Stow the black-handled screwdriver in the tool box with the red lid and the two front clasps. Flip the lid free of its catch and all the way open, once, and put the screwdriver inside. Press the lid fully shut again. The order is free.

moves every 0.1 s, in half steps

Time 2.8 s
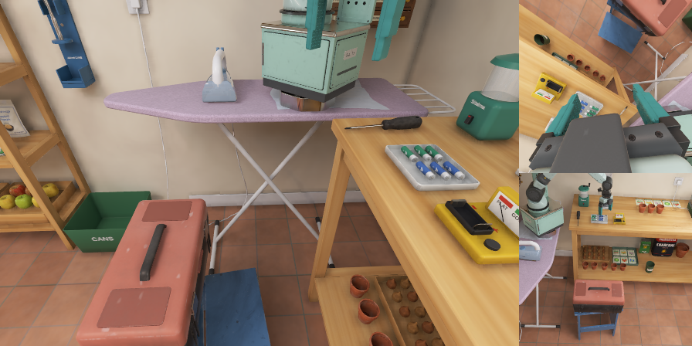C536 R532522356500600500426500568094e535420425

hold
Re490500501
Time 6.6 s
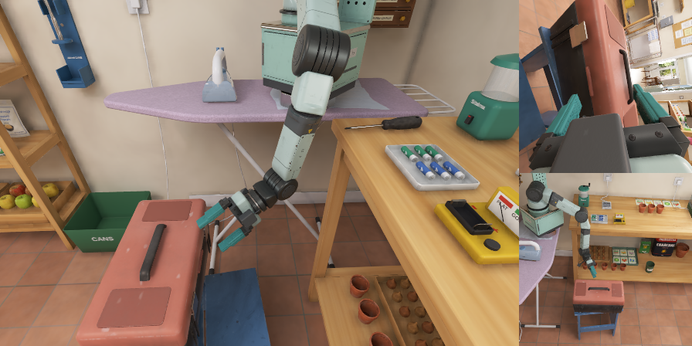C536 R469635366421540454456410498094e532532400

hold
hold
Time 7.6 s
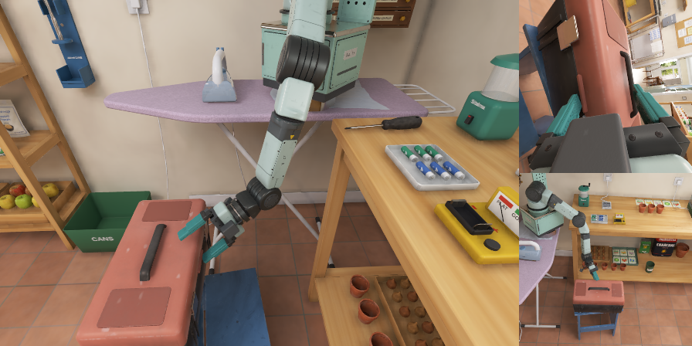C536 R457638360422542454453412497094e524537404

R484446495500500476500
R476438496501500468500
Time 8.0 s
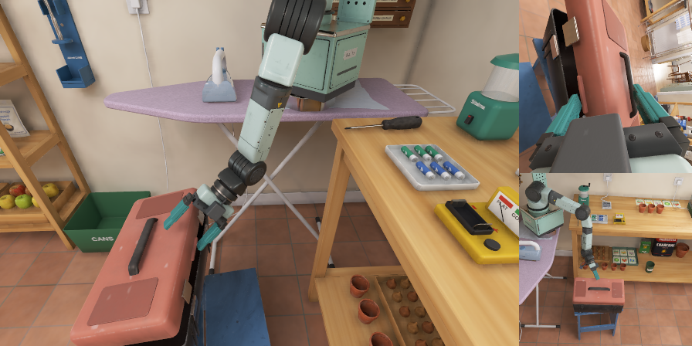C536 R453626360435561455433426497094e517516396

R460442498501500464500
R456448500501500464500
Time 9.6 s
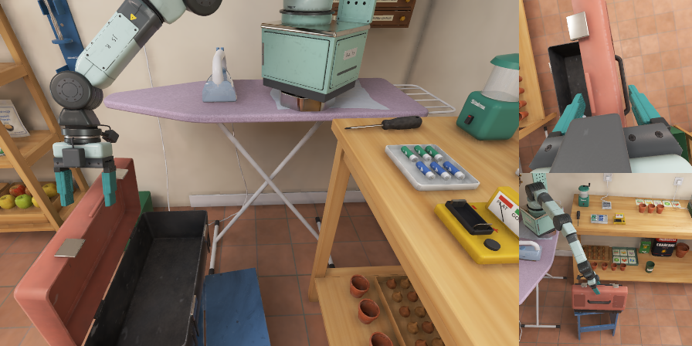C536 R408599358497590458400495495072e466502424

hold
R500500500500500500500
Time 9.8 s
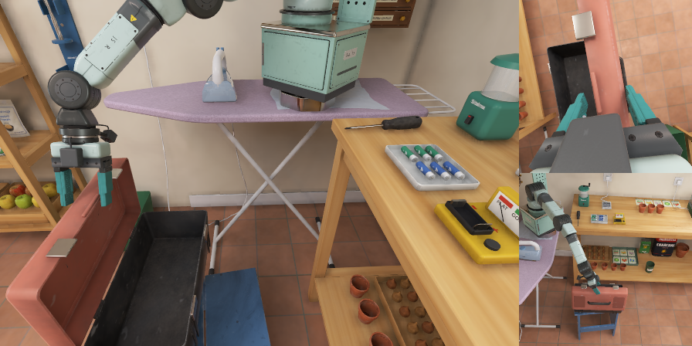C536 R408598358497590457400495496070e466504424

hold
hold
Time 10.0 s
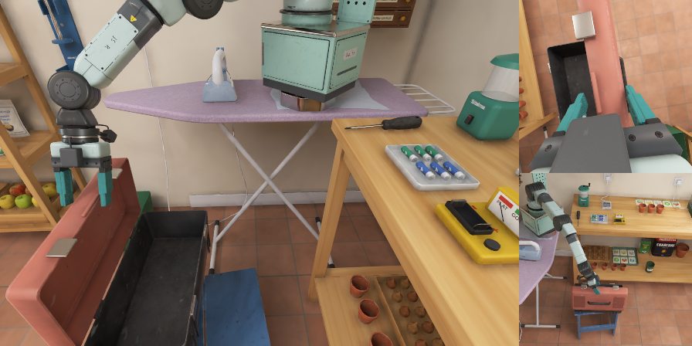C536 R408598358497591458400495495070e466504424

R500500500
hold
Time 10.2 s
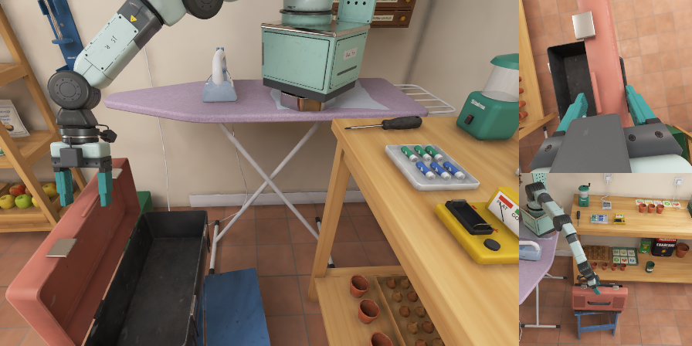C536 R408598358497590458400495495070e466504424

hold
R481508512499500510500
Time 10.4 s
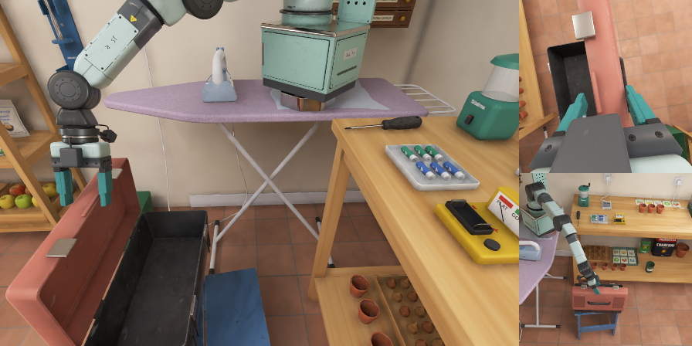C536 R407599358497590457400494495070e466504424

R460518523500500518500
R447524528500500526500
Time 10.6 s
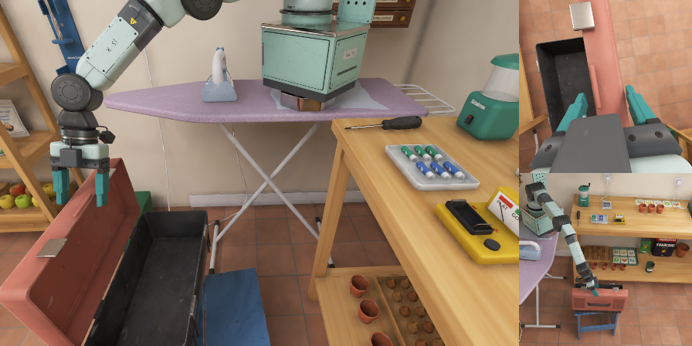C536 R402601361490590458401486495070e466504425

R448524524500500528500
R450522520498500528500
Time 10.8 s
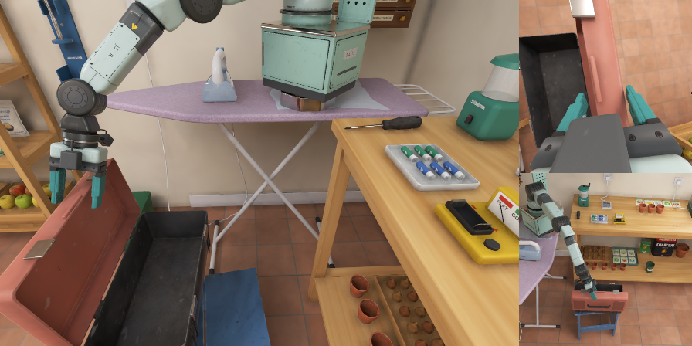C536 R397603363480588457403476495070e465506426

R452522516498500526500
R457520514500500522500
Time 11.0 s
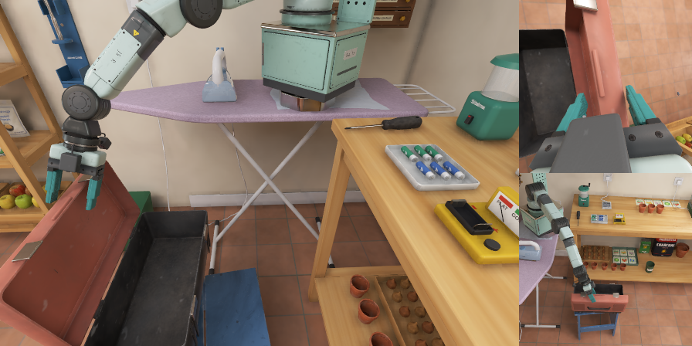C536 R392605365472586456406467496070e464509428

R461516513500500518500
R475508508499500512500
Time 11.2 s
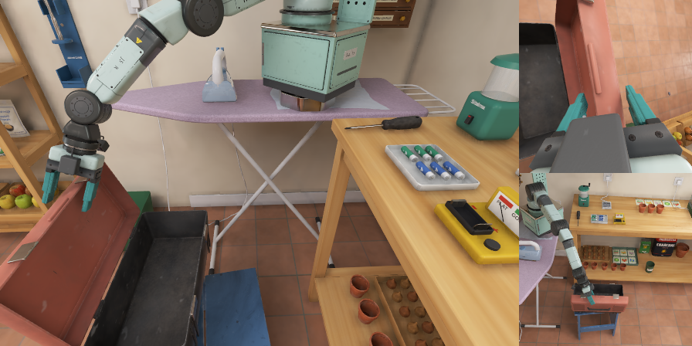C536 R388607366467584456408462495070e465513429

hold
hold
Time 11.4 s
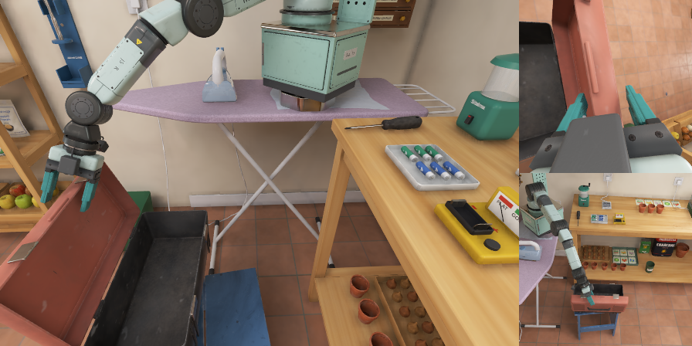C536 R388607366467583456408461496070e465514429

hold
R507476513
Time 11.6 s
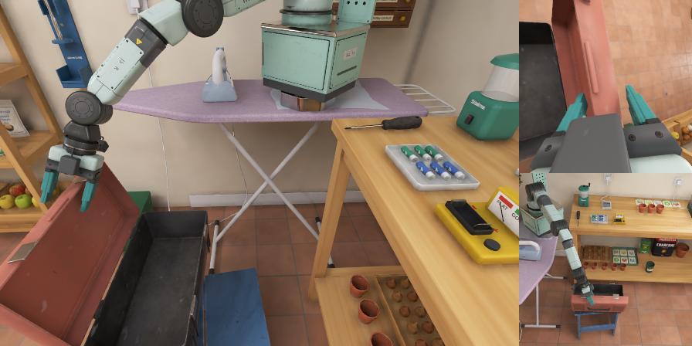C536 R388607366467583456408461496070e465513429

R516452525
R521436530
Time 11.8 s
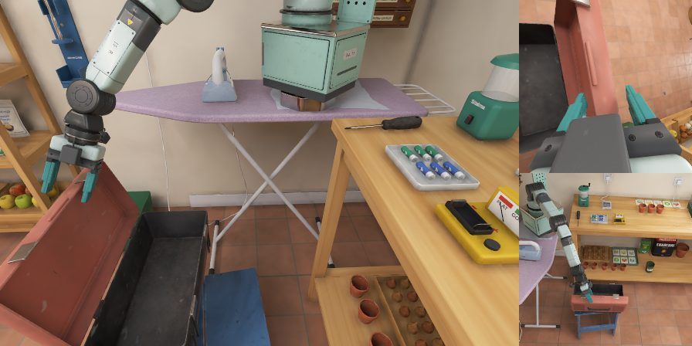C536 R390600369466583456408460496070e462502430

R539438534500504498500
R557430535500508496500
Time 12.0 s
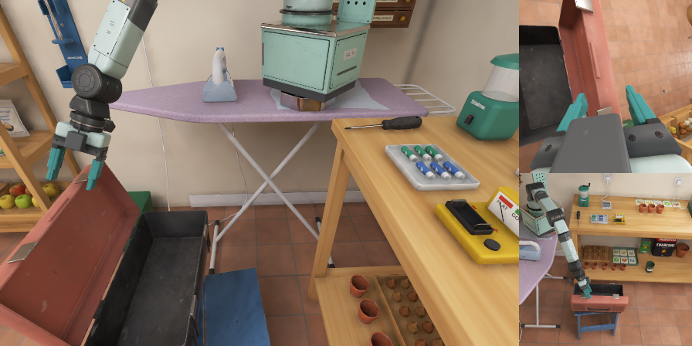C536 R394593373466583456408461498070e459489433

R582440531503512494500
R596456527503518492500
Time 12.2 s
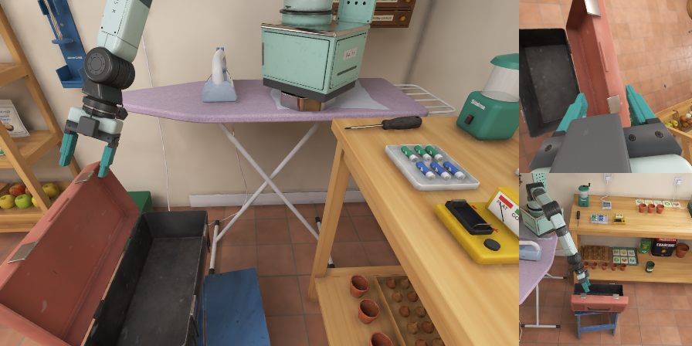C536 R403587376465584459407463502070e458476437

R606466523503522490500e513418513
R606468523503524490500e522426504
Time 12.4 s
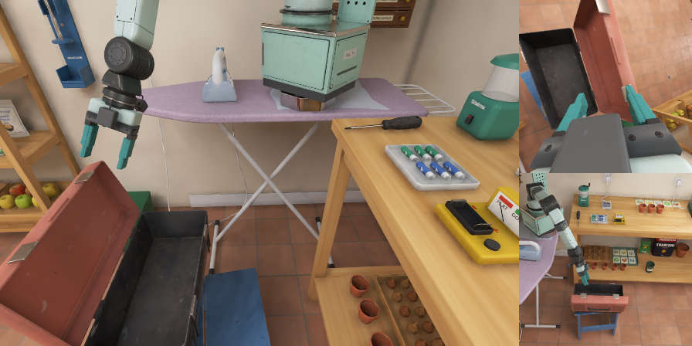C536 R414584379464585462407465510070e458467440

R605468521501524490500e524434500
R609468522501526490500e524440500
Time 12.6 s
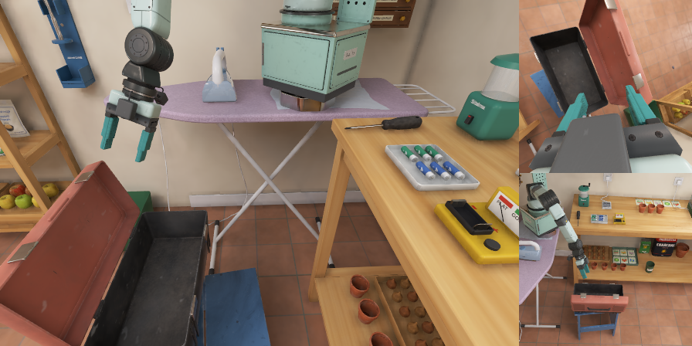C536 R426580381464587466407468518070e460460440

R605468521503524490500
R605468521503524490500
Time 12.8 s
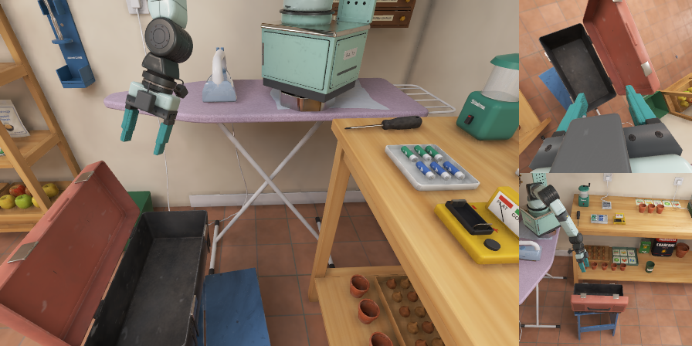C536 R437576383464588470408471526070e463455440

R609468522503524490500
R607472521503524492500
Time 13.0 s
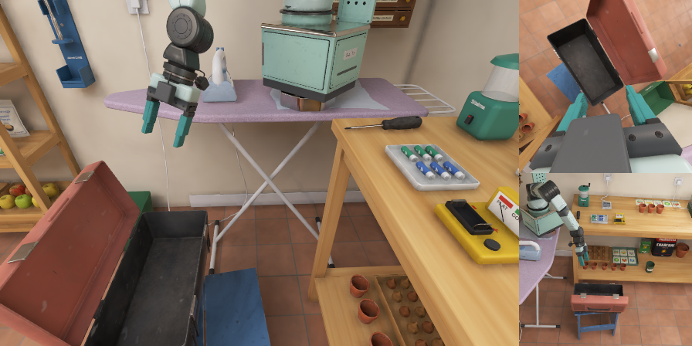C536 R448573386464589473410474534070e466449440

R605472521501524492500
R607472521501524490500
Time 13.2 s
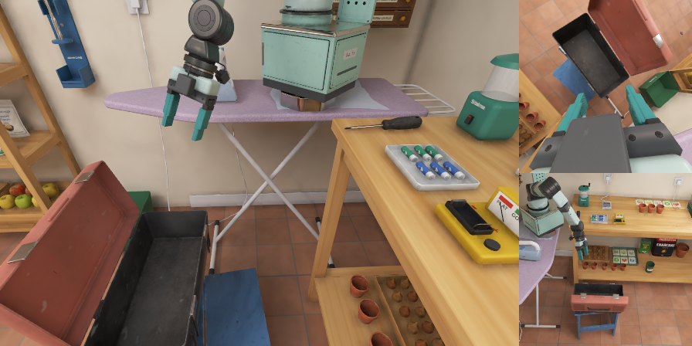C536 R459570388464590476412476541070e469445439

R611472522503524490500e542464478
R609476522503526490500e545468472
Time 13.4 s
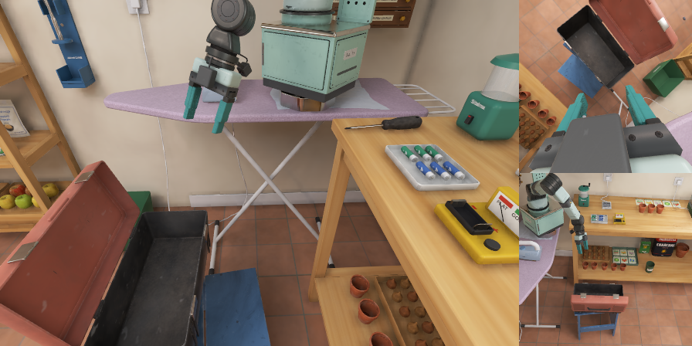C536 R471567391466592480415479549070e473441437

R607478521503526490500
R609478520503524492500
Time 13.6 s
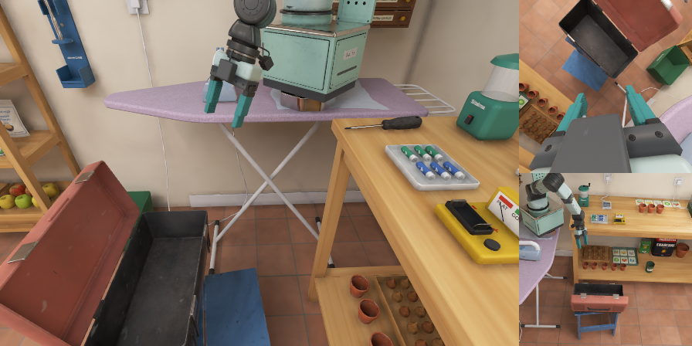C536 R482564393467593484420481556070e478438435

R609480520501524492500
R611482520499524492500
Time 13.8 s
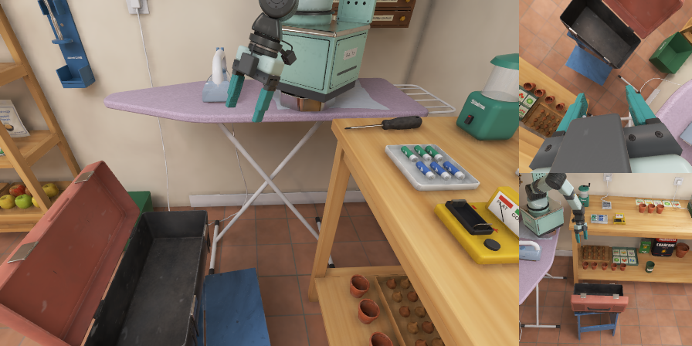C536 R494562396468594487425483563070e482437432

R609484520497524492500
R609484520497524492500
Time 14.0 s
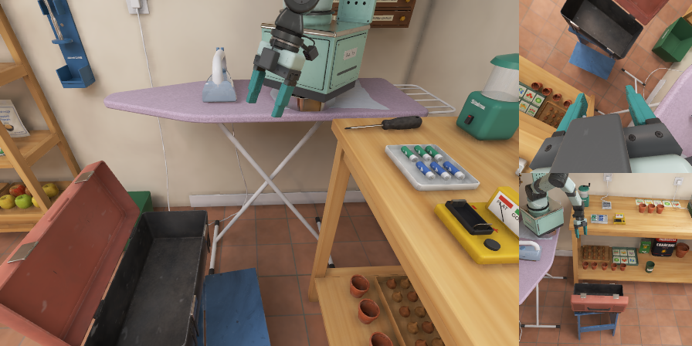C536 R506560398470595488430486570070e486435429

R611486520495524492500
R611488520495524493500
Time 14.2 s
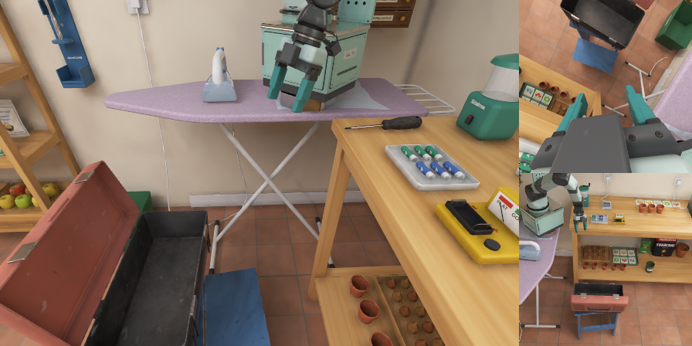C536 R518558400471595489436490576070e491435425

R611490520497524494500
R609492520497524494500
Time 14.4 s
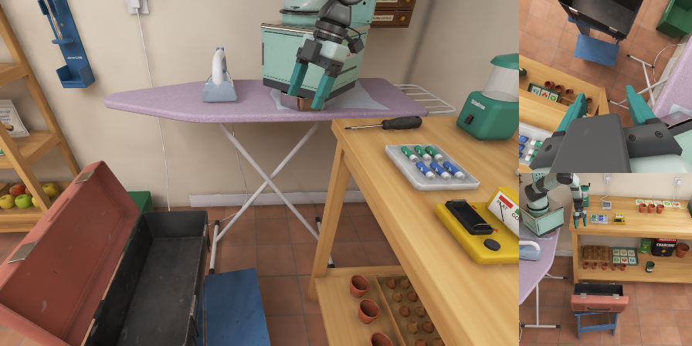C536 R530557402472596490443492582070e497435421

R613494520495524492500e556516455
R611496520495524492500e558518457
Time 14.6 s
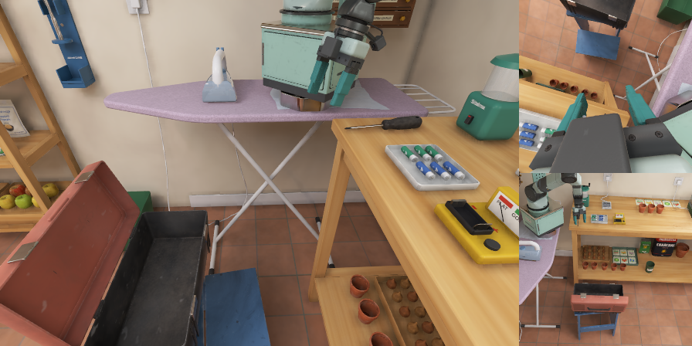C536 R542557404474596491451495587070e503437416

R589496516497520494500e551516466
R559498511498514496500
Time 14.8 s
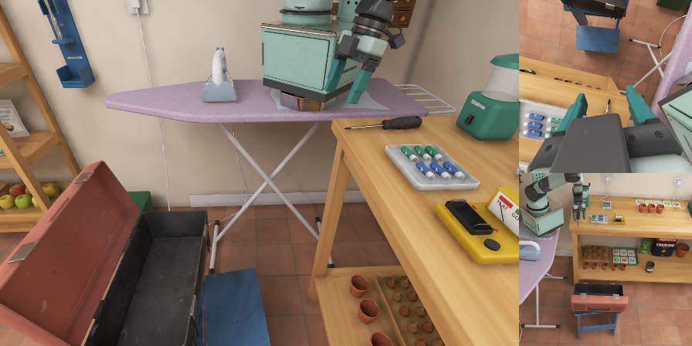C536 R550556406475596491457497590070e509438412

R543500508498510498500
R538500505498508498500
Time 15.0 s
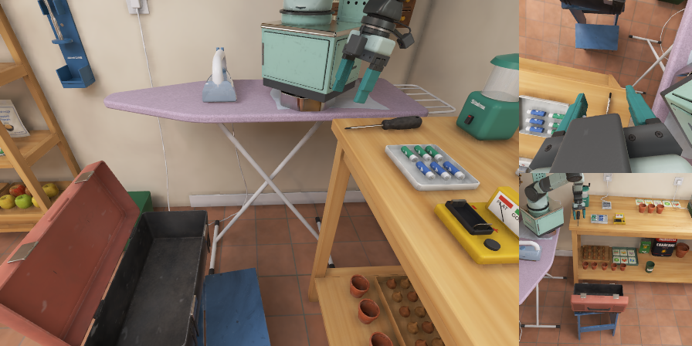C536 R554556407475597491460498592070e513439410

R537502511500506498500e574468504
R541500512498508498500e641420537
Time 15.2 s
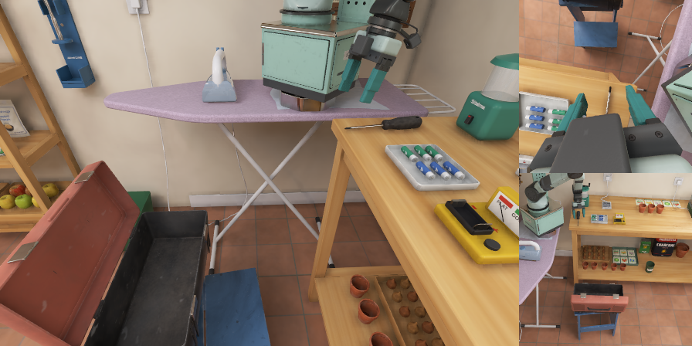C536 R558557408476597492462498593070e520437410

R550496506496512496500e667414559
R562492503497514494500e649440559
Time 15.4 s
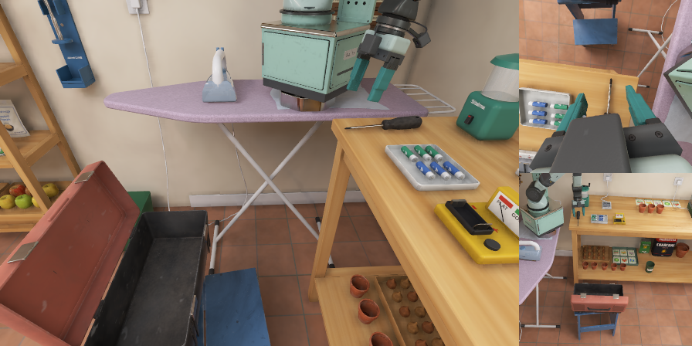C536 R564556409477597492467500594070e538427416

R564494508496514496500e610470546
R575496513496516496500e603484543
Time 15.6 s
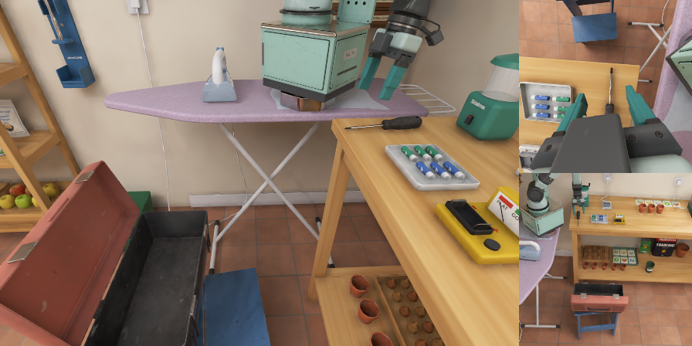C536 R571556410478597492472502596070e550424421

R595496516495520493500e604490547
R609496520495524493500e600498549
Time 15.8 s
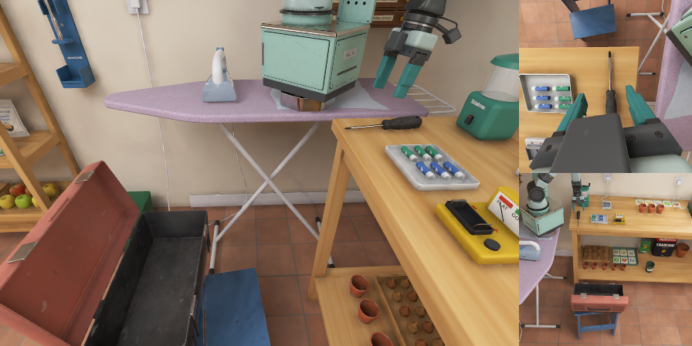C536 R582555412480598491480504598070e561423426

R615496522495524493500e594502550
R581498515496516496500e563504536
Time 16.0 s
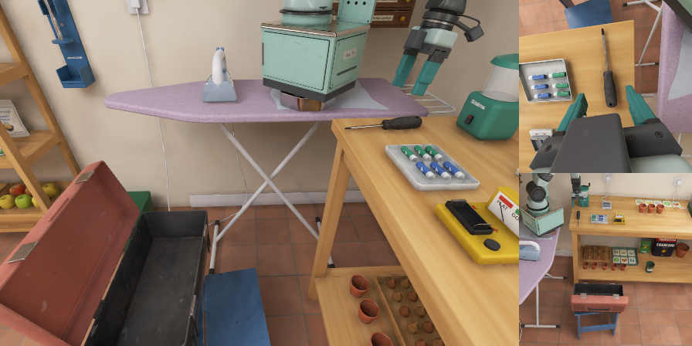C536 R594555414481598491489507599070e572423432

R538498507498508498500e527502516
R508500503500502498500e504500504
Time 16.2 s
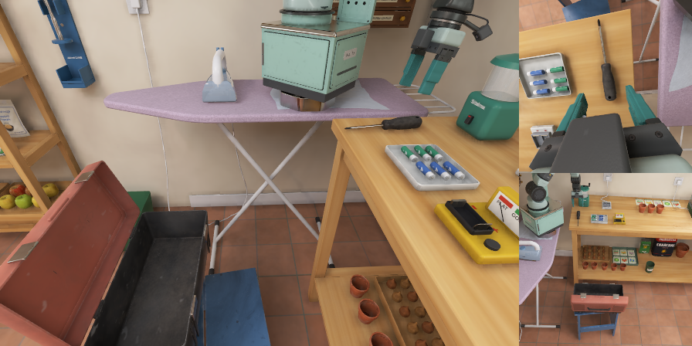C536 R596555414481598491491507599070e575423434

hold
R498500500
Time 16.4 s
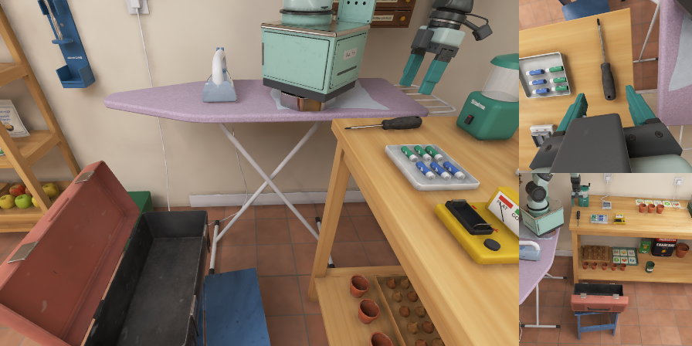C536 R596555415482598491491507599070e575423434

R498500500500500500484
R502526500498500502500
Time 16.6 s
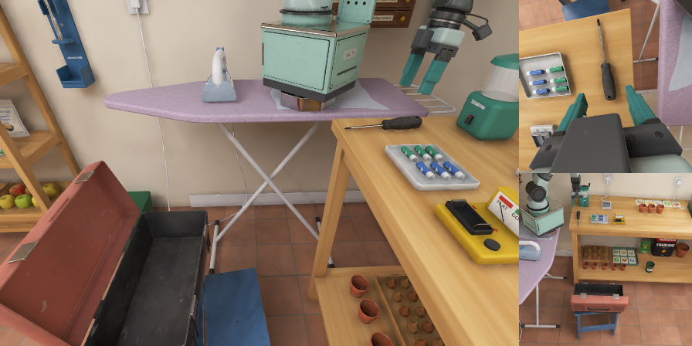C536 R596555414482598491491507599068e575423434

R506566499498502504500
R508588499498502504500
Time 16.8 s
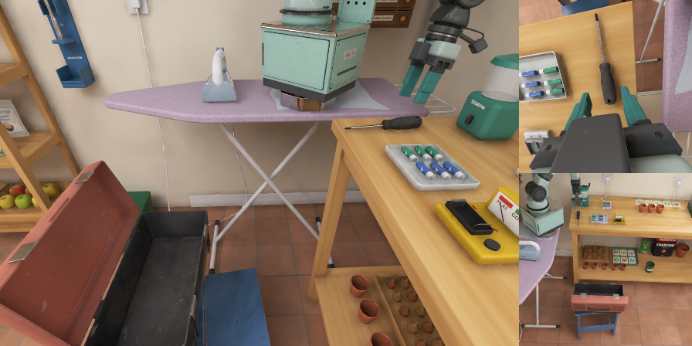C536 R597564414480598491491508599054e582428434

R504588500498500504500
R502572500e573560516
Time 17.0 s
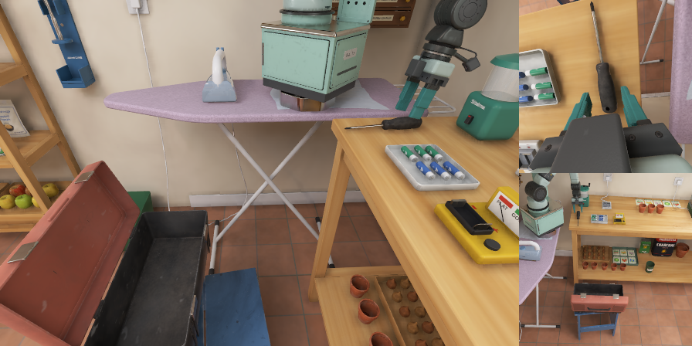C536 R597573414479597490491508599054e591435435

R502554500e553546515
R500530500e529526509
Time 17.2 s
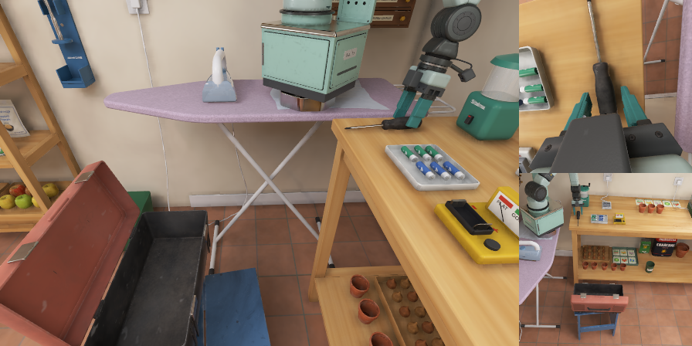C536 R597578414479597490491508599054e598441436

R500512500
hold
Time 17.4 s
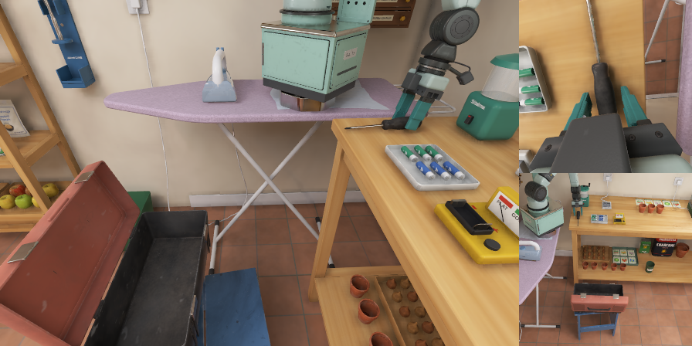C536 R597579414479597490491508599054e599442437

R500500500500500500460
R500500500500500500460
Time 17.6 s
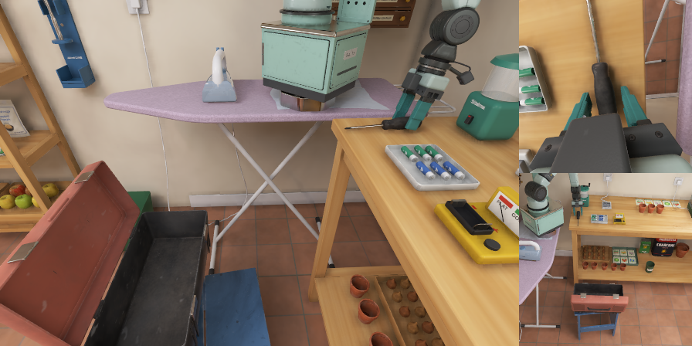C536 R597579414479597490491508599054e599442437

R500500500500500500460
R500500500500500500460
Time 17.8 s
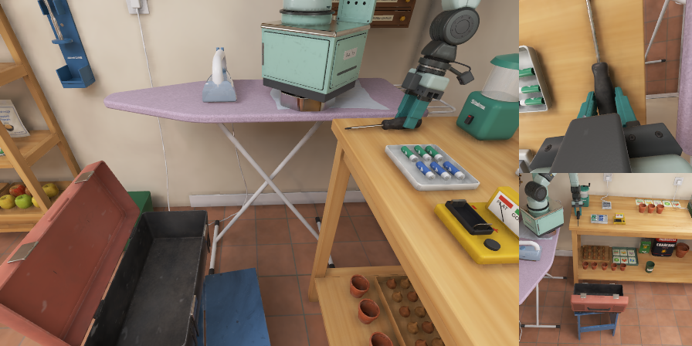C536 R597579414479597490491508599033e599442437

R500500500500500500466
hold
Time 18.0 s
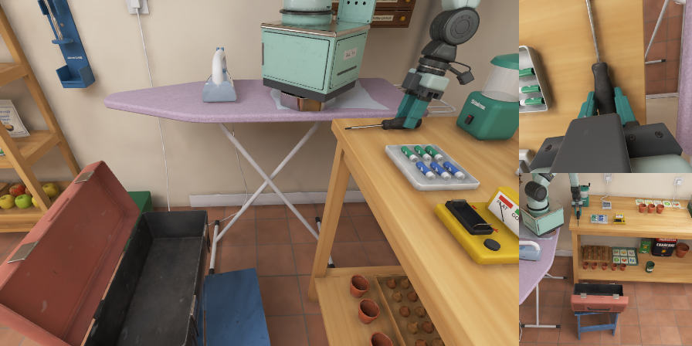C536 R597579414479597490491508599033e599442437

hold
hold
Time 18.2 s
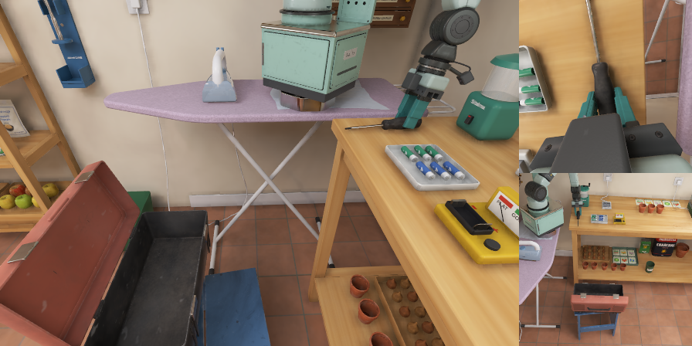C536 R597579414479597490491508599033e599442437

R500452498e478460518
R496408498
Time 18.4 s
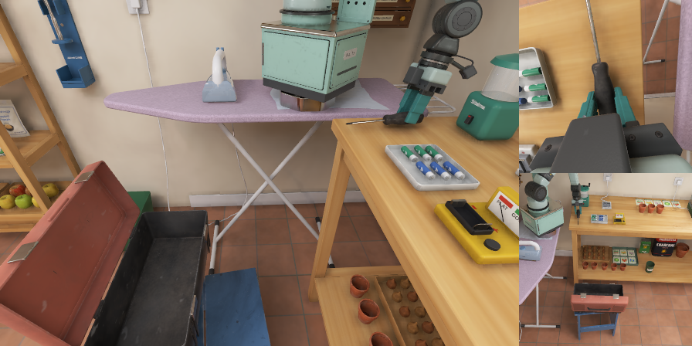C536 R597572414479597489491509599033e598439438

R478402498502494500500
R454422496504486500500
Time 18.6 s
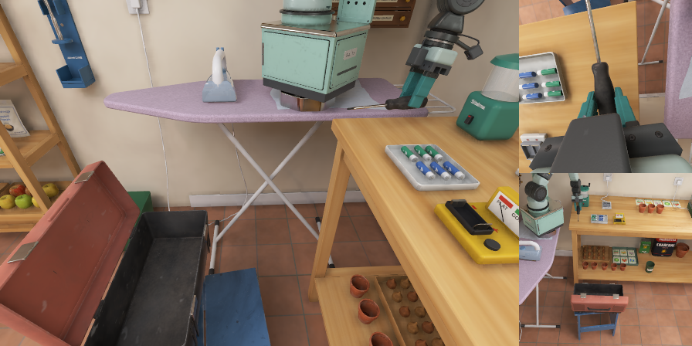C536 R594562414480597490488508599033e591430441

R432452492506476501500e425450487
R417480489506466501500
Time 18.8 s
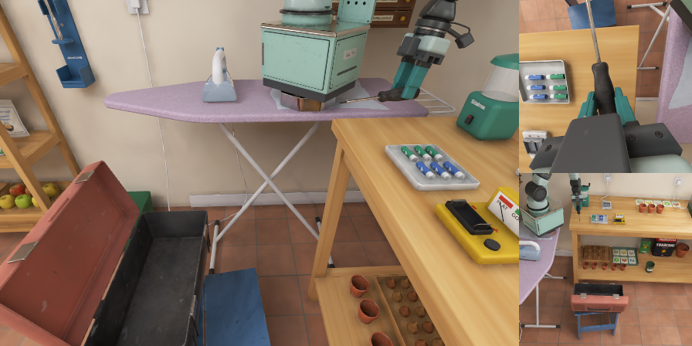C536 R586558413481598490478506597033e582424440

R407496488508464499500
R401502487508464499500
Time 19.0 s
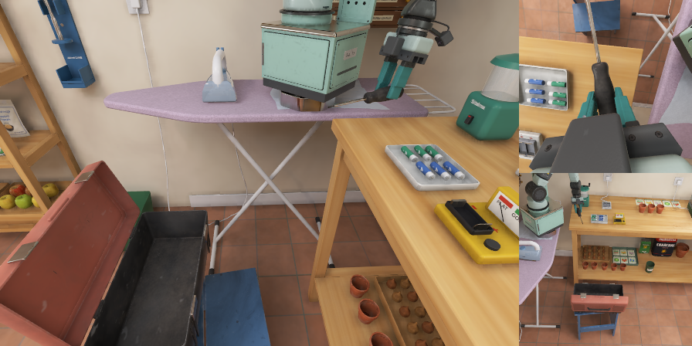C536 R576558411483598490464503593033e576422437

R399502487508464501500
R399502489508462501500
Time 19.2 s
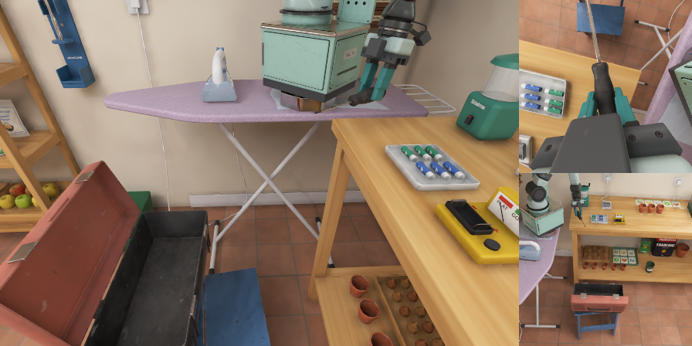C536 R565558410484598491452501588033e571421434

R397504487508462501500
R397508487506464499500
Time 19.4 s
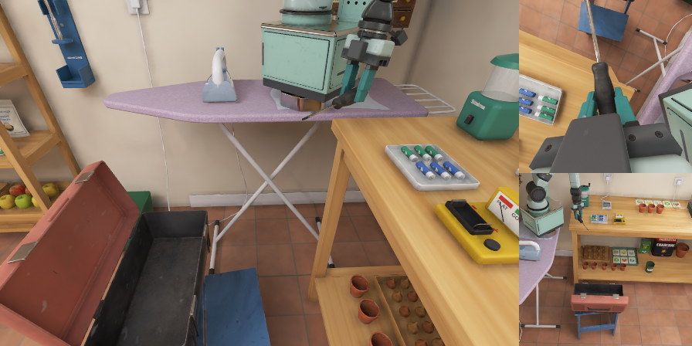C536 R554559408486599492440498580033e566421431

R397512487508464499500
R399516487508462501500
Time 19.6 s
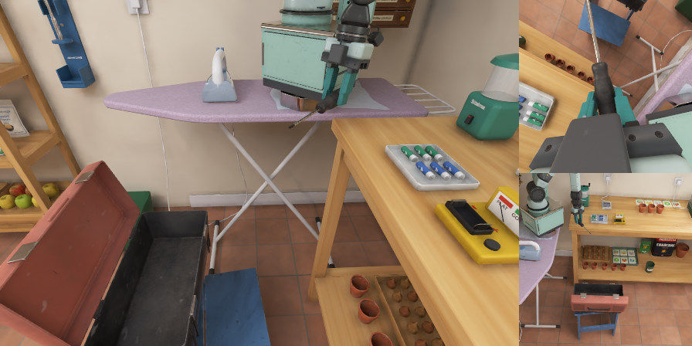C536 R543560407488599493429497571033e561422427

R397522487508462501500
R399528487506464501500e484542450
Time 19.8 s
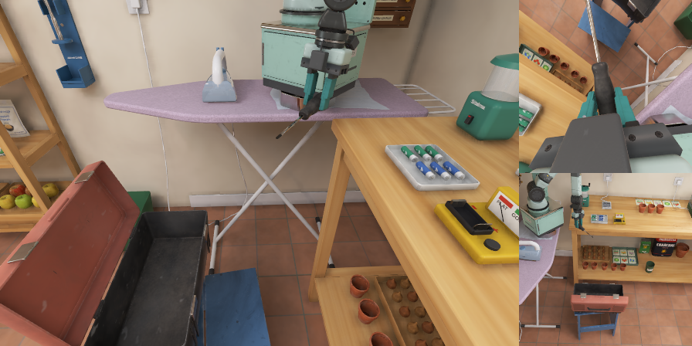C536 R532563406489599494420495560033e556425422

R399534487506464501500e489554443
R399538487506464503500e483562440
